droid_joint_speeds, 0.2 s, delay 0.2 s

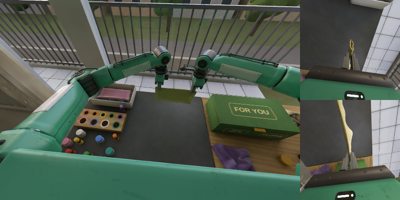R joints 87 42 -94 98 86 -84 -30, 605 -214 227, 0 1 -100, 100 -7 0, 4. L joints 72 13 -74 82 72 -99 -28, 616 -15 227, -2 -1 -100, 100 -7 -2, 6. Torso joints 640. Base. Head 5 52. Camera 130 -1 722, 61 6 -79, 9 -100 -1

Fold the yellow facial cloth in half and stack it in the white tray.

[0.00, 0.03, 0.00, 0.01, 0.00, 0.01, -0.02, 0.98, 0.01, -0.03, -0.01, -0.01, -0.01, -0.01, 0.02, 0.93, 0.000, 0.036, 0.248, 0.01, 0.00, 0.00]
